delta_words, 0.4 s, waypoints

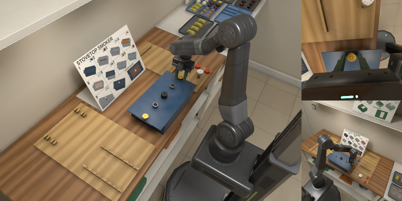R 231 928 1000, 0 100 0, 85 -1 -53, 40. Base. Camera 1036, 5 75 66, 100 -7 0

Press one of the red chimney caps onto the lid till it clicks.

R right 28 up 23 away 40 ccw 3 open 11 B500500500
